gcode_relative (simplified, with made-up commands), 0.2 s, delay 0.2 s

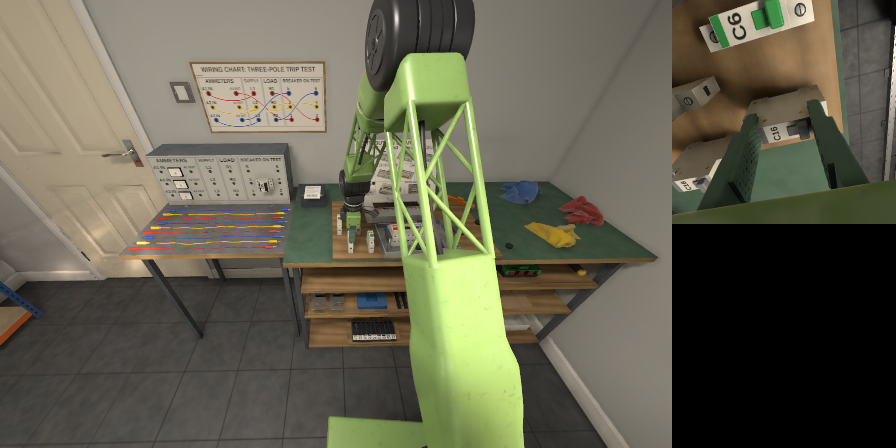R 744 180 63, 0 0 -100, -100 -7 0, 44. Base. Head 3 38. Camera 26 200 694, 78 4 -62, 6 -100 0

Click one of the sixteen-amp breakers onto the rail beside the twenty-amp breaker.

G91 G1 X2.1 Y-10.1 Z32.6 A0.0 B0.0 C0.2 S29.2
